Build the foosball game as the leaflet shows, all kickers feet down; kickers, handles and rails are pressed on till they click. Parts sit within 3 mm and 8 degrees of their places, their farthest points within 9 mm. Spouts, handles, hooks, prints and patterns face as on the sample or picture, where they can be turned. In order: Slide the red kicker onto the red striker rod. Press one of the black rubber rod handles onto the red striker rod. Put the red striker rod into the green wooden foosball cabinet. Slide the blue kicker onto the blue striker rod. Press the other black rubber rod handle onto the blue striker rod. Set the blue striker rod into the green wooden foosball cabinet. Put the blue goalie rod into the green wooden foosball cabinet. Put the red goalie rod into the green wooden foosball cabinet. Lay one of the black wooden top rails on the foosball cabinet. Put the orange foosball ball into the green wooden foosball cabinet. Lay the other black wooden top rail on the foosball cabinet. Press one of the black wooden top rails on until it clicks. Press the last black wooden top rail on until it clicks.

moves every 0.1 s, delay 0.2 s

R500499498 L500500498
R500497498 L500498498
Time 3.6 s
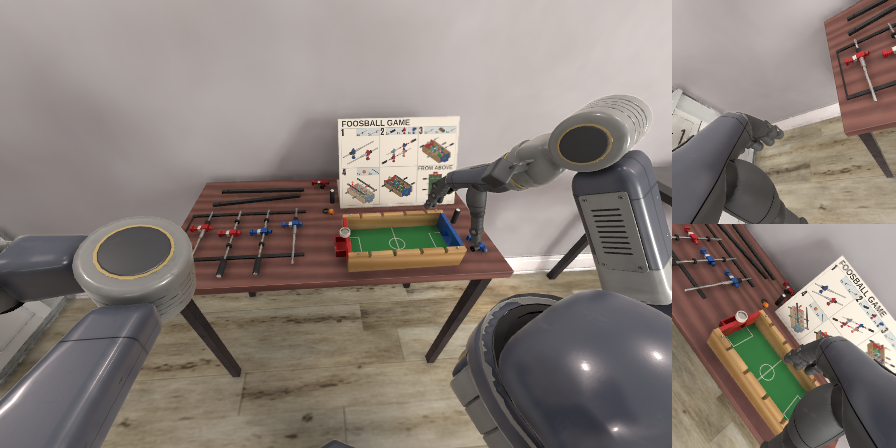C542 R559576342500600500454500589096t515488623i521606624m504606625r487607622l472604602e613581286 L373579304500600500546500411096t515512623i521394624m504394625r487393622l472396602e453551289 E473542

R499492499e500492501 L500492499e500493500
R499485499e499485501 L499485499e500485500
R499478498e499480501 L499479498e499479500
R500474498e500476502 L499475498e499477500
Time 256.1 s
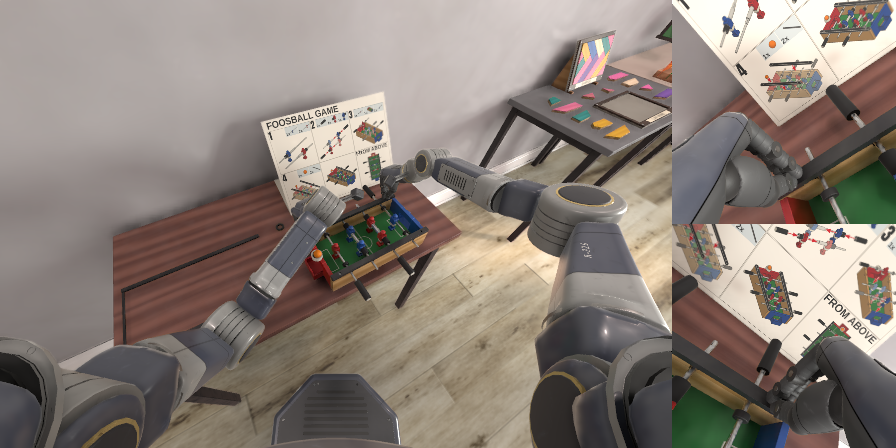C553 R545647396500600500450500587000t514541624i523547625m506549625r490542560l478540554e593570307 L487647362500600499549499413000t515457624i525452625m507448625r490459560l479460555e456620278 E500553

Rt501508497i499499499m500498499l500500502 Lm500501499r500500503
Rt501509497m500497499r499500499l500500499 Lt501492497i499502499m499502498r500500501
Rt502511496i499498499m500496498r499501497 Ll501500500
Rt502512496i499497499l500501498 Lt502491497i500503499m500503499r500500498l500500498
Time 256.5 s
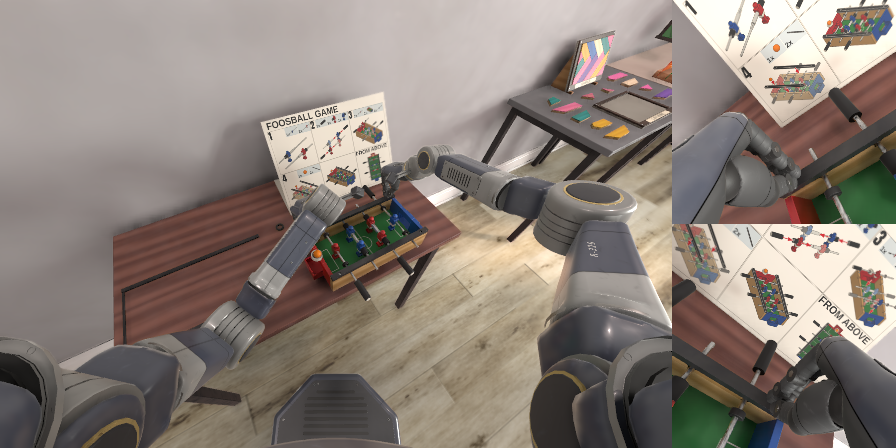C553 R546645396500600500450500587000t514541624i523548625m506549625r491541562l479540556e593569308 L487645362500600500549500413000t514458625i523451625m507448625r490459562l479460556e456620279 E500553

R498500498t501504499i500501500m500499500r500501497l501501498 Lt502496499i501500500m500501500r500500497
Rt501503499i501501500r500501499l500501499 L499500499t501496499r500499498
Ri501501500m499500500 L499500500t501497499i500499500r500500501l501500500
Rt500503499m500500499r500500502l500499502 Lt501497499l501500502
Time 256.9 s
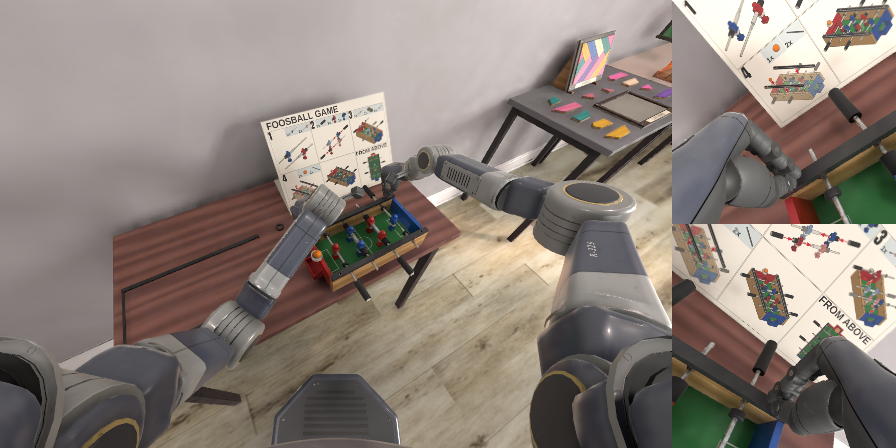C553 R545646395500600500450500587000t514541624i523548625m506549625r490542559l478541554e593569308 L487646362500600500549500413000t514457624i524452625m506448625r490459561l478460555e456620279 E500553

R500499499r500499502 Lr500501503
Rm500499499r500499502l501499502
hold
hold
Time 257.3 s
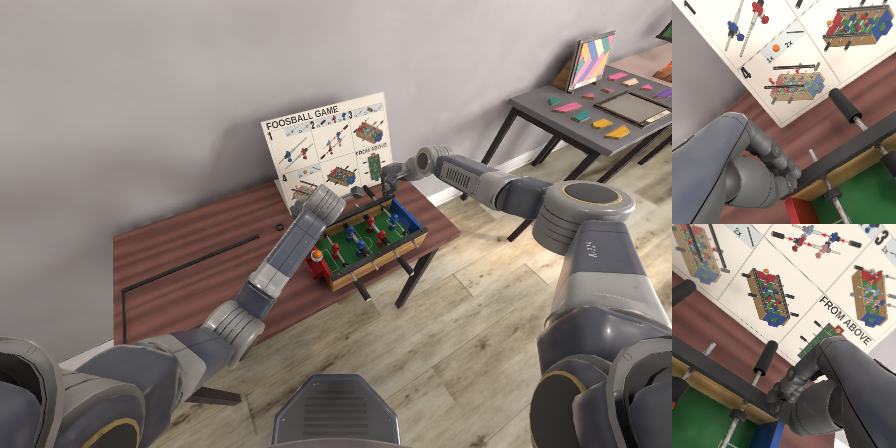C553 R545646395500600500450500587000t514541624i523548625m506550625r490541560l478540555e593569308 L487646362500600500549500413000t514458625i523452625m506448625r490459562l479460556e456620279 E500553

hold
Li501498500
hold
hold
hold
Lt500497499
hold
Ll500500501
hold
hold
Ri501502500
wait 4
R500496497 L501497497
R501494495 L502494495
R505492488 L506492488500501500500
R509492480 L510492480500502500500
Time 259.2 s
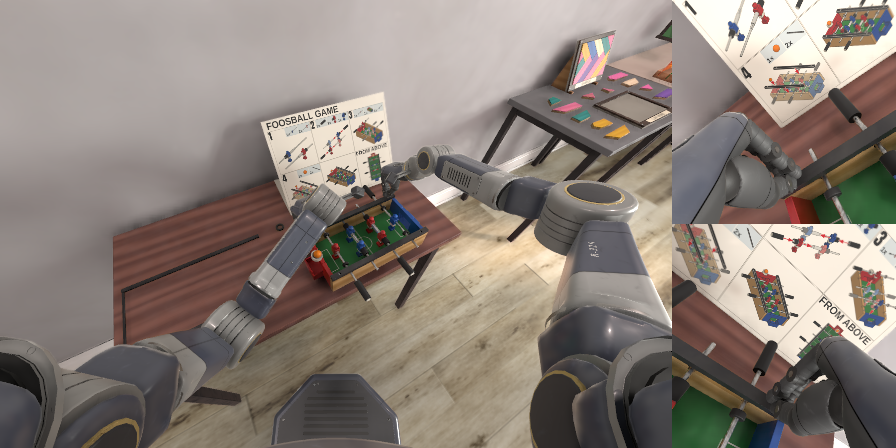C553 R546645395500600500450500587000t514541624i524547625m506550625r490541561l479540555e594569307 L487645362500600500549500413000t514458624i524452625m506448625r490460563l479460557e456620279 E500553

R516493470e527487483 L516494470500503500500
R520495462e532485476 L520496463500504500500
R522497458e531488474 L523498458500505500500
R523499456e530491470 L523499457500505500500
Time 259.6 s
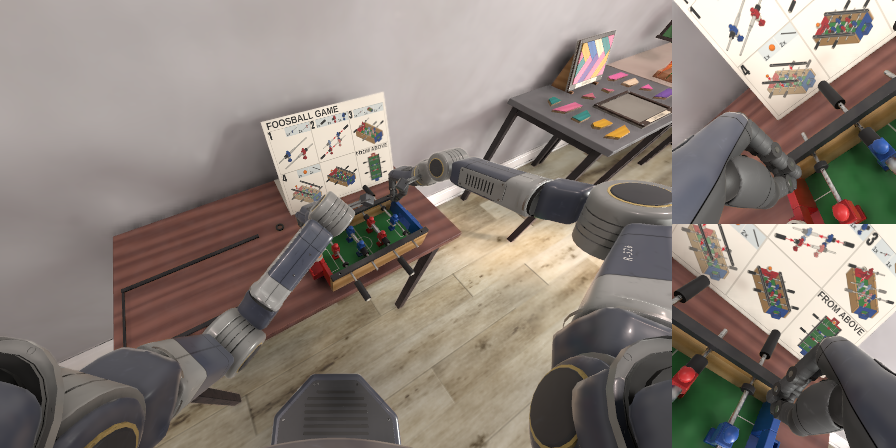C553 R551642385500600501450500587000t514541624i524547625m506550625r490541561l479540555e603564302 L493642352500600500546500411000t514458624i524452625m506448625r490460563l479460557e456622275 E500553

R522501458e527492469 L522501458500504500500
R519503463e521492473 L519503462500504500500
R515505470 L515505471
R510506479 L510506480499502500500
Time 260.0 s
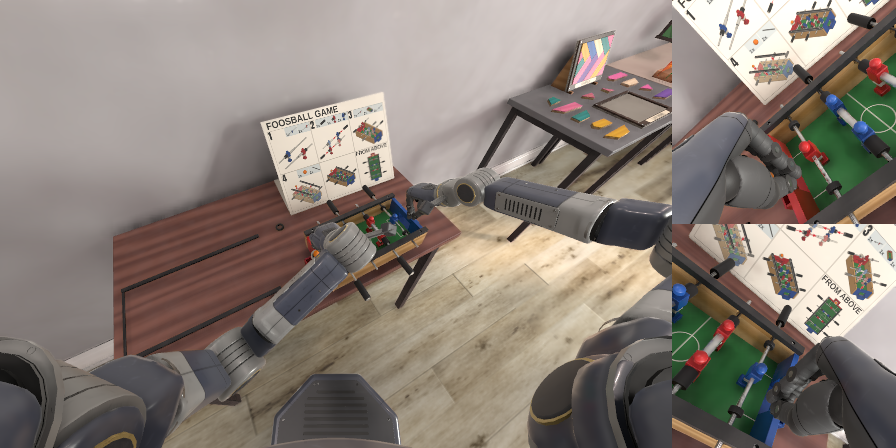C553 R561642367500600501450499587000t514541624i524547625m506550625r490541561l479540555e616558289 L503642334500600501540501408000t514458624i524452625m506448625r490460563l479460557e457625268 E500553

R505506488 L505507488
R501506495 L502506495
L500503498
R499500499 L499501499
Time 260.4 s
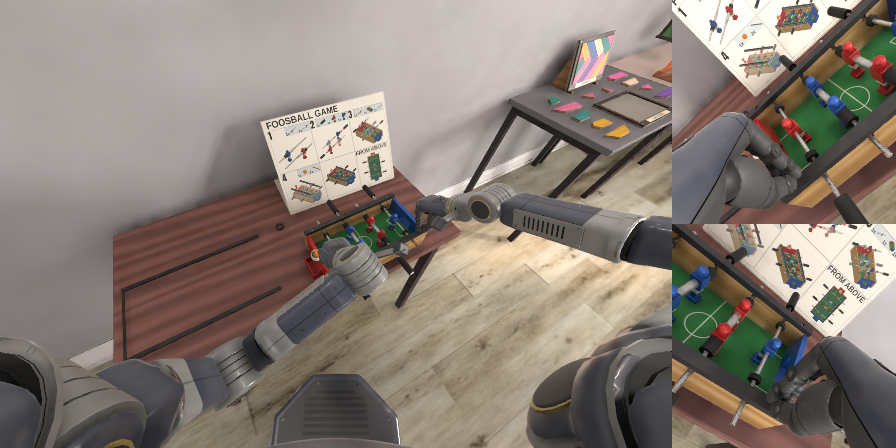C553 R566645360500600500450499587000t514541624i524547625m506550625r490541561l479540555e621558282 L508645327500600500537500407000t514458624i524452625m506448625r490460563l479460557e457627264 E500553

hold
hold
hold
hold
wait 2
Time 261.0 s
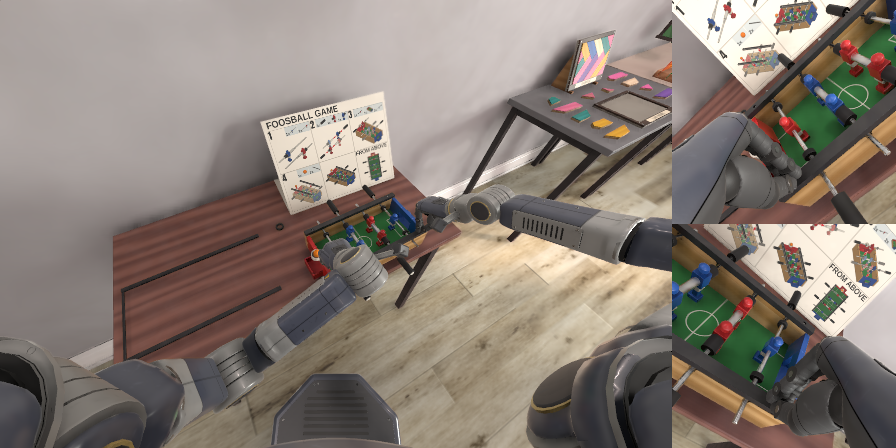C553 R566645360500600500450500587000t514541624i524547625m506550625r490541561l479540555e621558282 L508645326500600500537500407000t514458624i524452625m506448625r490460563l479460557e457627264 E500553

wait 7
R499503499 L499502499
R499506500 L498505500501500500500
R499506500 L498506500
R498506499 L499506499
R498506499 L499506499
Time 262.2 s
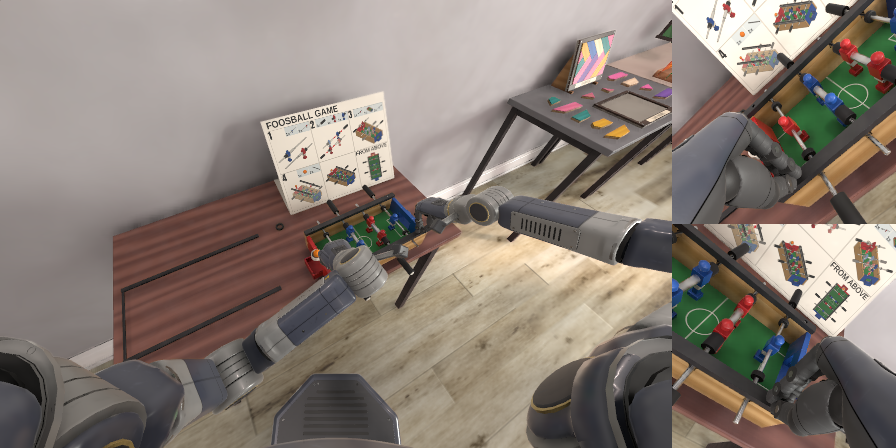C553 R566647360500600500450500587000t514541624i524547625m506550625r490541561l479540555e621559282 L508646327500600500537500407000t514458624i524452625m506448625r490460563l479460557e456627263 E500553

R499508498t501505498i500502500m500498500 L499509499t501494498i500503499m500502499l500500499
R499511498t501510496i499500499m500497499r500500499l500500499 L499512499t502493497i499504498r500499498l500500498
R500513498t502512496i499499499m500496499r500501498l500501498 L499513499
Rr500501497 L499514500t502493498r500499498l500500498
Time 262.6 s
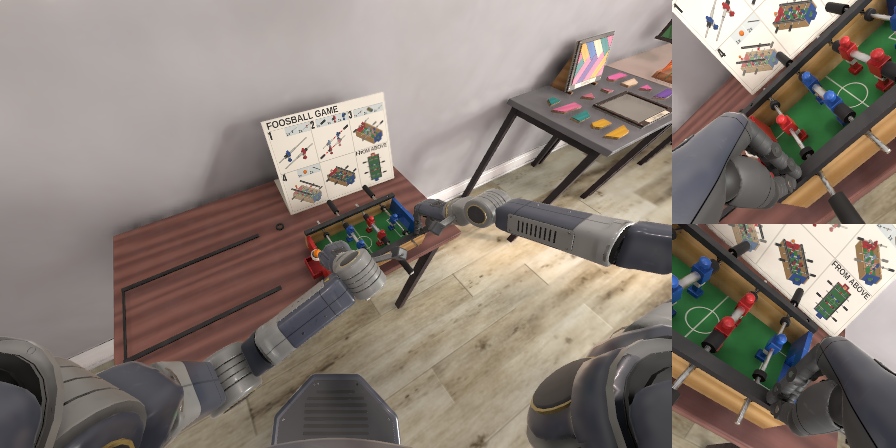C552 R566648361500600501450499587000t514540624i523547624m506549624r490541561l479540555e621561283 L508648328500600501537501407000t513458624i524452625m506448625r490460563l479460557e456627263 E500553

R501512498l500501498 L499513500r500500498
R501507498i499499499r500501497l500501498 L499507500t503492498i499502499
R501501498e500494501 L499501500
R501494498 L499495499
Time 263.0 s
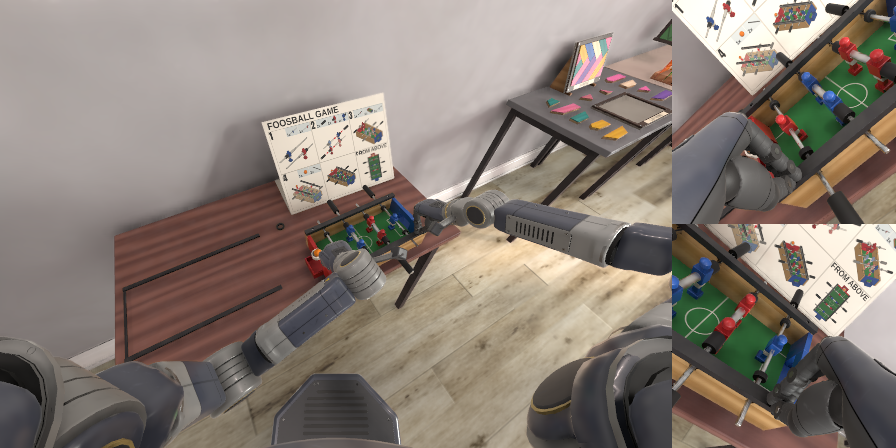C552 R566649362499600502450498587000t514540624i523546624m506548624r490542558l478541553e621562285 L508648328500600502537502407000t513457624i523455624m506448625r490459561l478460555e457627264 E500553

R501489498l500500499 L499490498
R499489497 L499491497500500500500t503493498i500498500
L499495497t503492498r500500501
Lt503491498m500503499r499500500
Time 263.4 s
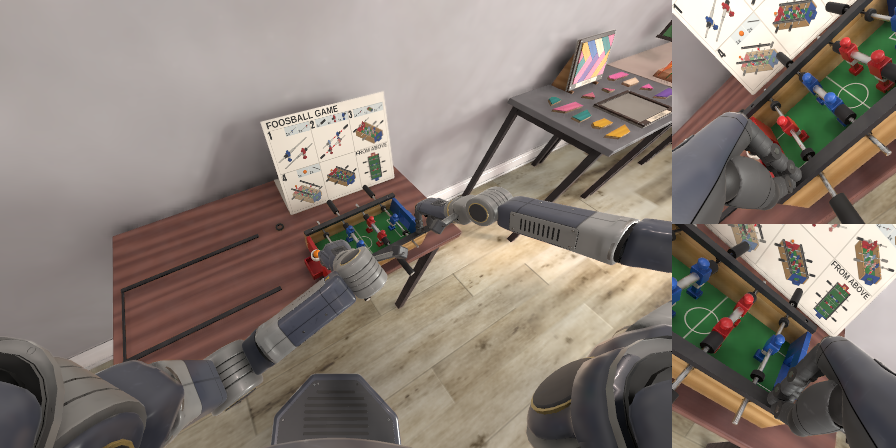C553 R566646360500600500450500587000t514541624i522546624m506548625r490543556l478542551e621559282 L508646326500600500537500407000t513458624i523455624m506448625r490459560l478460555e457627263 E500553

Li499500500l501499499
Lt503493498m500503499r500499499
Lt502494498i500499500m500502499r500499500l501500500
Rt502508498i501500500m500498499r499501499l500501499 Lt502496499
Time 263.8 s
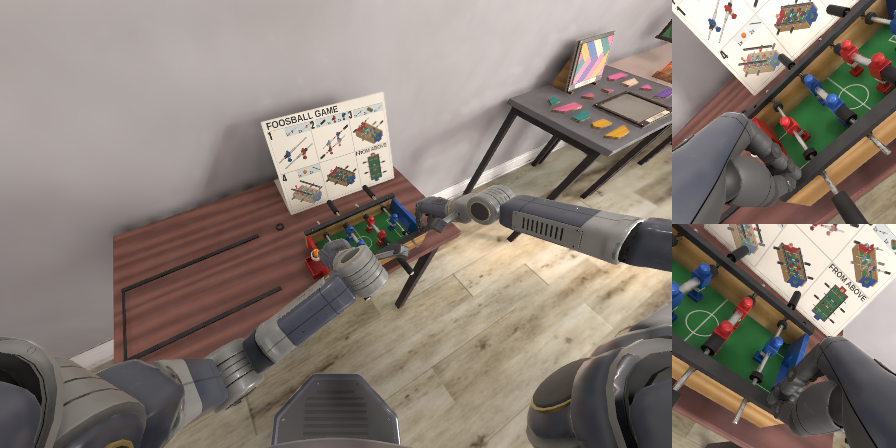C553 R566645360500600500450500587000t514541624i522546624m506548625r490543556l478542551e621558282 L508645326500600500537500407000t513457624i523453625m506448625r490459560l478460554e457627264 E500553

Rt501504499i501502501m500500499r500500501l501500501 Lt502497499i500499500m500501499r500501501l500501502
Ri501503501m500501500r500499502l501499502 Lt502498499i501498500r500501502
Rt501503499r500498504l501498504 Lr500501502l500500502
Rt501503499m500499500 Lt502496498r500500502
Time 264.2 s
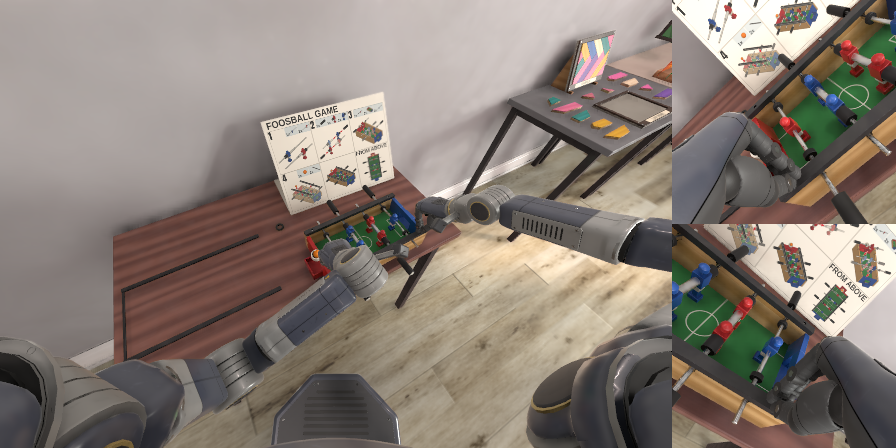C553 R566645360500600500450500587000t514541624i523548625m506549625r490543556l478542551e621558282 L508645326500600500537500407000t513458625i523452625m506447625r490459560l479460555e457627264 E500553

Lt501496499r500500501
Rr500500501
L499500499t501496499r500500499
Lt501497499
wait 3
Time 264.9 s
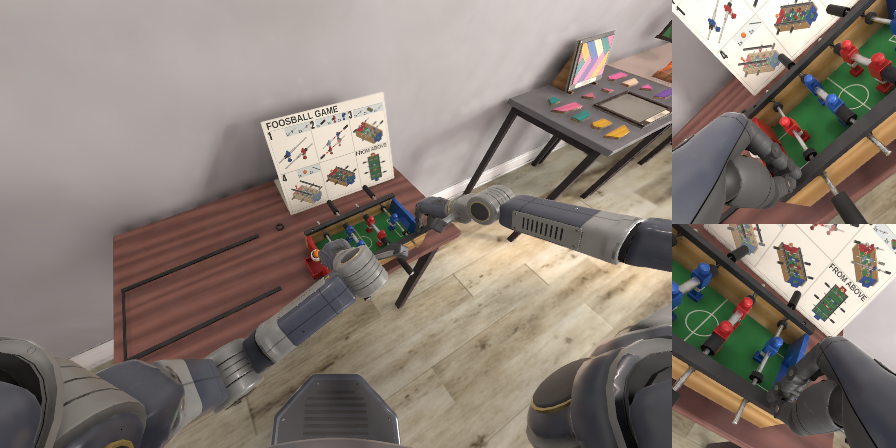C553 R566645360500600500450500587000t514541624i523548625m506550625r490541560l478540555e621558282 L508646326500600500537500407000t513458624i523453625m506447625r490459562l478460557e457627264 E500553

hold
hold
Ri501501500
hold
hold
Rr500500501
Rt500503499l501500501
hold
Rr500500501l500500501
hold
Li501497501
hold
Ll501500499
Li501498500
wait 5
Rt500503499 Lr500500501l500500501
hold
hold
Ri501503500
hold
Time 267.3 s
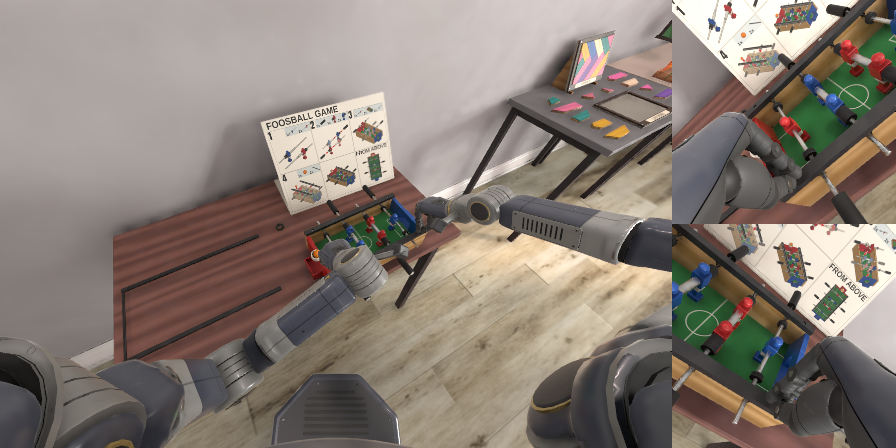C553 R566645360500600500450500587000t514540624i523547625m506549625r490541561l479540555e621558282 L508646326500600500537500407000t513458624i524452625m506447625r490459562l479460557e457627263 E500553

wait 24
Rt501503499
hold
hold
Ri500502500
hold
hold
Rm500499499r500500499
Ri501502500l501500499
hold
hold
hold
hold
hold
hold
hold
hold
hold
hold
hold
hold
hold
Rt500503499i501503501
hold
hold
Ri500502500
Rt500503499
hold
Ri501502500
Ri501502500
hold
hold
hold
hold
hold
hold
hold
hold
hold
Li500498500
hold
hold
hold
Lr500500499l500500499
hold
hold
Li501498500
hold
hold
hold
hold
hold
Lr500500501
hold
Ll501500501
Li501497501
hold
hold
hold
Lt500497499i500499500r500500499l500500499
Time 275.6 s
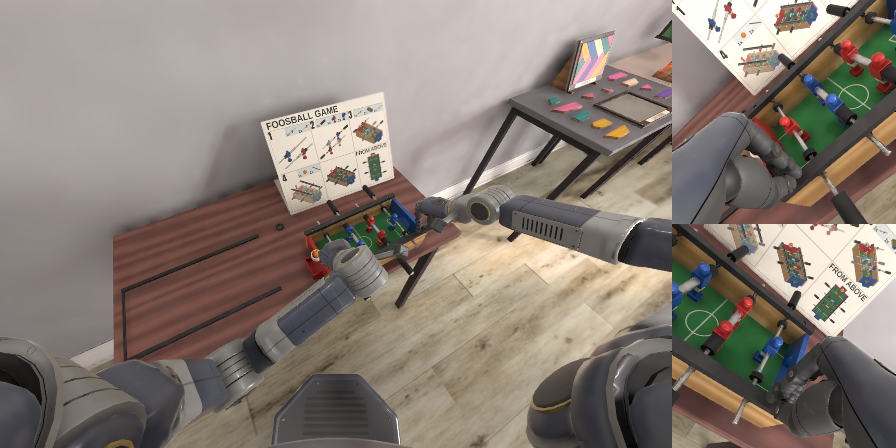C553 R566645360500600500450500587000t514540624i524547625m506550625r490541561l479540555e621558282 L508646326500600500537500407000t513457624i524451625m506447625r490459563l479460557e457627263 E500553

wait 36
Li501497500
hold
hold
Lt500498499
L499497499t500501499i502494501m500499500
L499494500t500512501i504482503m500489501r500500502l500500502
L499491500t500525501i504472502m500480501
L499490500t501527500i501473501m500477500
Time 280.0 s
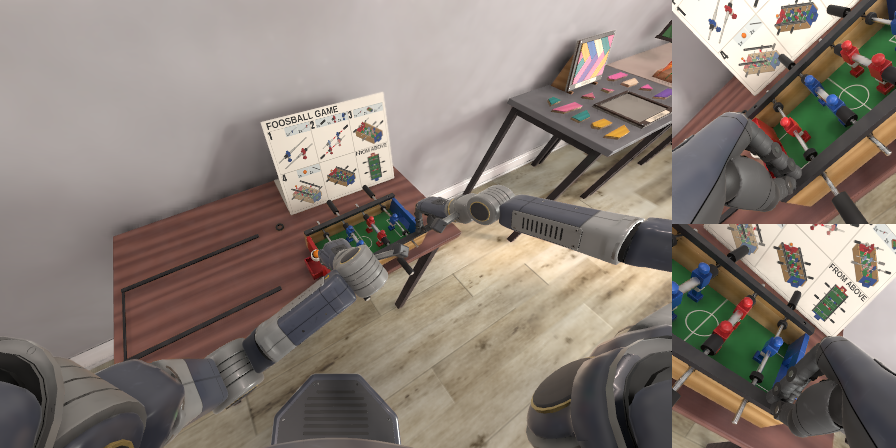C553 R566645360500600500450500587000t514540624i524547625m506550625r490541561l479540555e621558282 L508645326500600500537500407000t513459624i524451625m506447625r490459562l479460556e457627264 E500553

L499493499i499482498m500483499r500500502l500500502
Ri500502500 L499496499i498490497
Li498496499r500500502
Lt501500500l500501501
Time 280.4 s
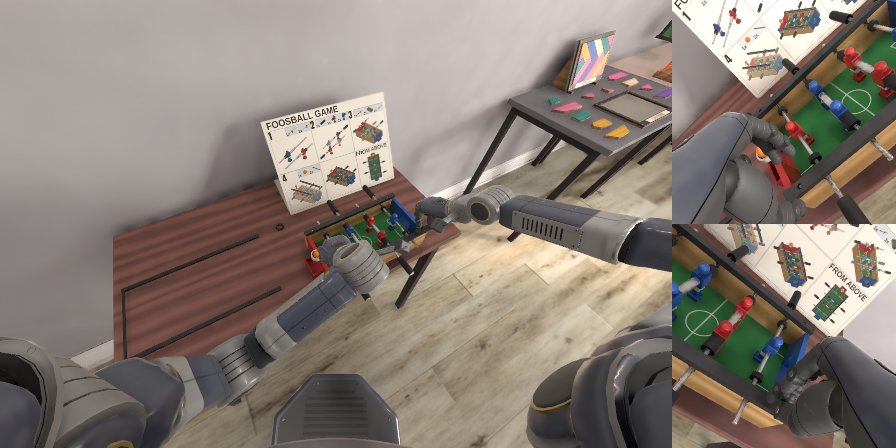C553 R566645360500600500450500587000t514540624i524547625m506550625r490541561l479540555e621558282 L508642327500600500537500407047t514485624i526423627m506423625r490459564l478460558e458626265 E500553

L499500499i499500500
L499499499t501499501
Ri501502500 L498496500501501499500
L497489501
L494483502501500500500e507499499
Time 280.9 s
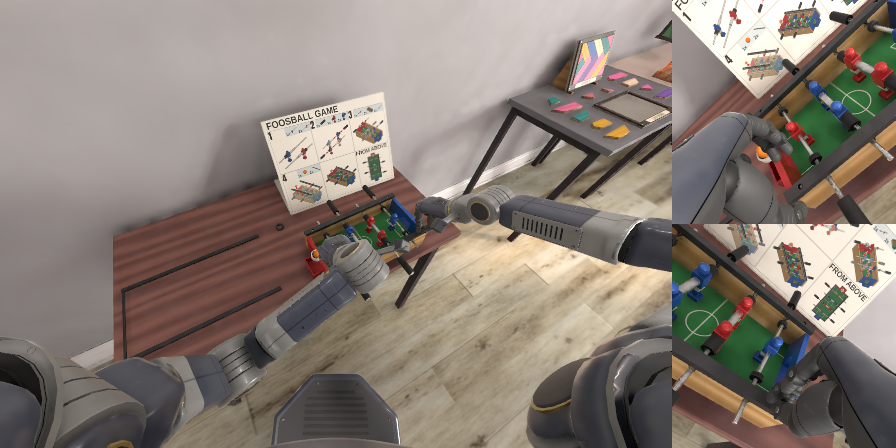C553 R566645360500600500450500587000t514540624i523547625m506550625r490541561l479540555e621558282 L508641327500600500537500407050t515486624i524421626m506421625r490459566l478461560e458626265 E500553

L492478503501500500500e512500495
L490476501501501500500e513500495
L487476500e512500495
L484478499e513500494
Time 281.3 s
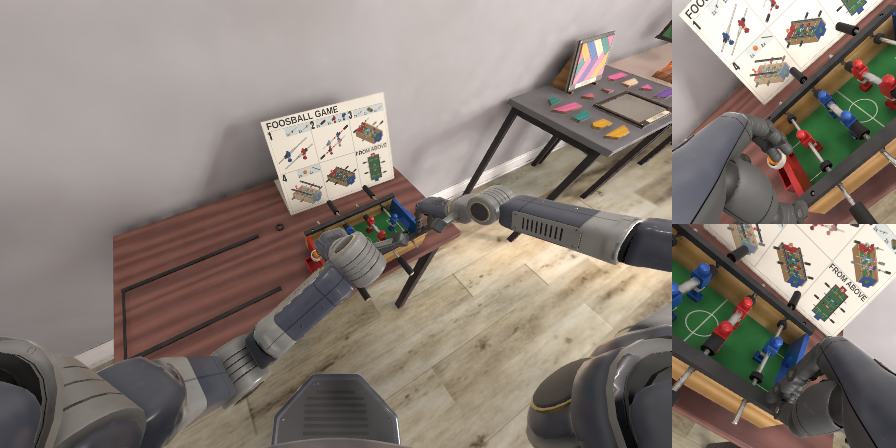C553 R566646360500600500450500587000t514540624i523547625m506550625r490541561l479540555e621558282 L506635328500600501537501407050t515486625i524421626m506421625r490459566l478461560e460626265 E500553

L483480498500499500500e513499494
R499499499 L484484497499499500500e511499494
L486489496e509499495
L490493496e506500496
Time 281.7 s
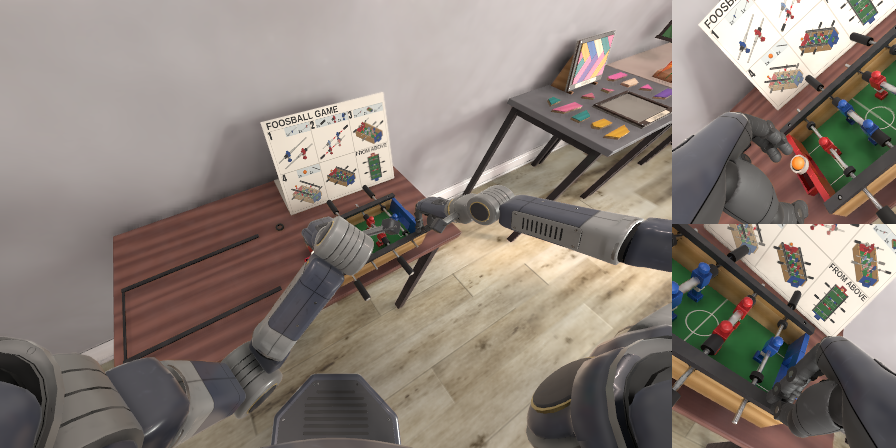C553 R566646360500600500450500587000t514540624i523547625m506550625r490541561l479540555e621558282 L499625328501600502536501407050t515486625i524421626m506421625r490459566l478461560e466626262 E500553

L494496497e504500499
L497499498499499500500e502499501
hold
L499500499500500500500
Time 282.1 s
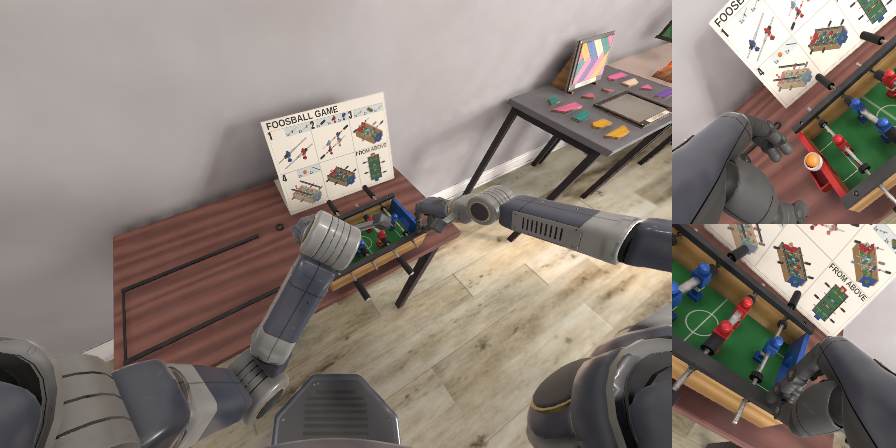C553 R566646360500600500450500587000t514540624i523547625m506550625r490541561l479540555e621558282 L495622327501600501537501407050t515486625i524421626m506421625r490459566l478461560e469626260 E500553

hold
R499498499t500502499i502506502m500499500 L499499499
R500495498t500493500i503512502m501509501r500499501l500500501
R501489497t500480501i502524502m501523502r500500502l500500503
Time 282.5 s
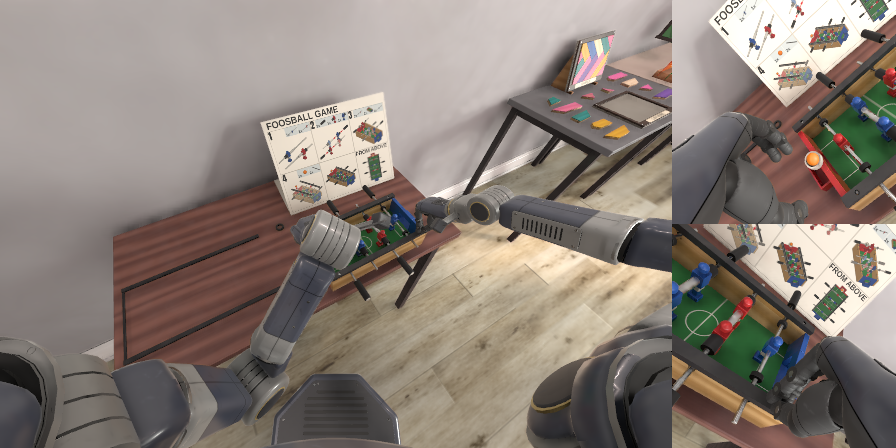C553 R566646360500600500450500587000t514540624i523547625m506550625r490541561l479540555e621559282 L495622327500600500537500407050t515486625i524421626m506421625r490459566l478461560e469626260 E500553

R505482494t499474500i500526500m501528501r500501503
R510475491t500479500i500520499m499519500r500501503
R515468487i499513498m499510499r500500502l500500502e509482480
R517466484t501496500e510481475
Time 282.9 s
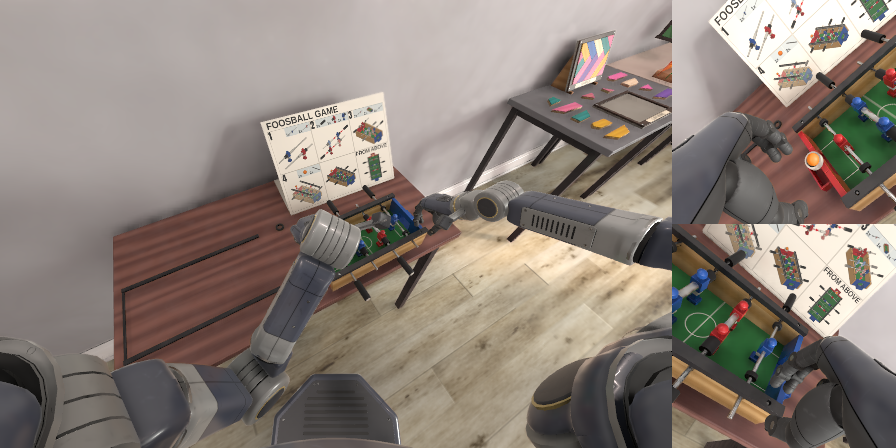C553 R568640358500600500450500587037t514520625i525571627m507573626r490542563l479540558e623556279 L495622327500600500537500407050t515486625i524421626m506421625r490459566l478461560e469626260 E500553

R517468484r500499501e509485474
R515473486t501501500i499500500l500499501e507488477
R510482490r500499501
R506489494
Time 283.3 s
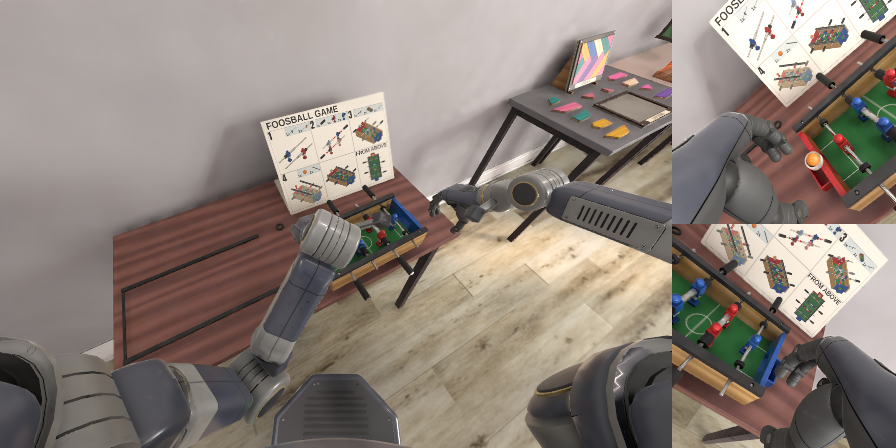C553 R576626352500600501450499587051t514513624i525580626m506579625r490541565l478540559e627548269 L495621327500600500537500407050t515486625i524421626m506421625r490459566l478461560e469626261 E500553

R501495497
hold
R499499499
hold
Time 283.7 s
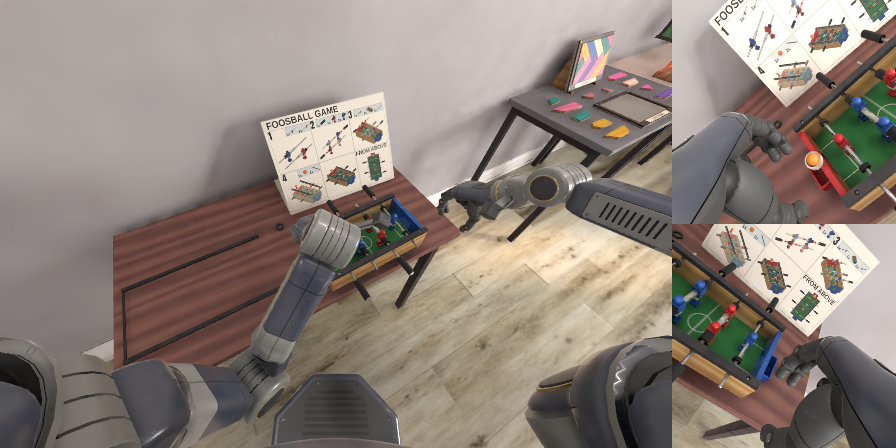C553 R578622350500600500450500587049t515514624i524579626m506579625r490540566l478539560e628546264 L495622327500600500537500407050t515486625i524421626m506421625r490459566l478461560e469626261 E500553

hold
hold
hold
hold
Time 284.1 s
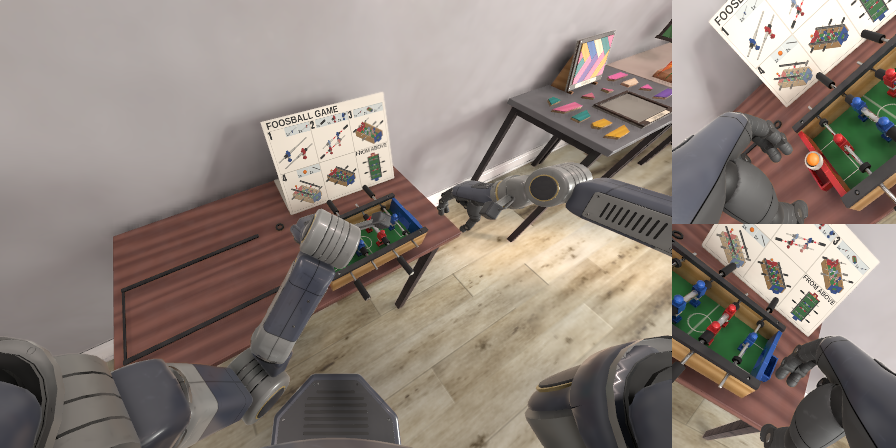C553 R578622350500600500450500587049t515514624i524579626m506579625r490540566l478539560e629546264 L495621327500600500537500407050t515486625i524421626m506421625r490459566l478461560e469626261 E500553

hold
hold
hold
hold
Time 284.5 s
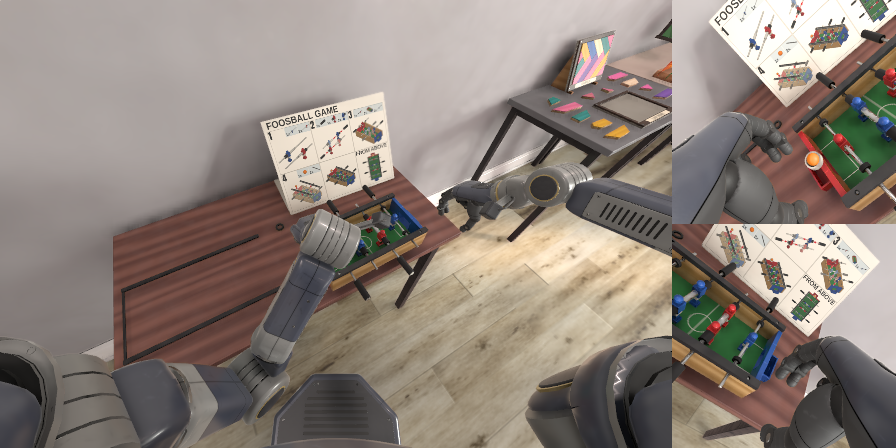C553 R578622350500600500450500587049t515514624i524579626m506579625r490540566l478539560e629546264 L495621327500600500537500407050t515486625i524421626m506421625r490459566l478461560e469626261 E500553

done
